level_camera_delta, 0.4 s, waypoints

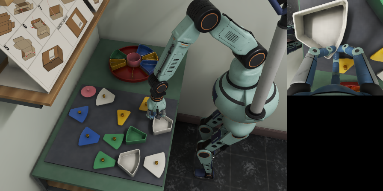R 59 1138 816, -1 100 0, -90 -1 44, 2, tips 0 -5 143, 8 8 143, -7 8 143. Base. Camera 1177, 0 77 64, 100 0 0

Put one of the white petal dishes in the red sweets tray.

R498475511500501500498t500514491i492489493m508490493 B500500500
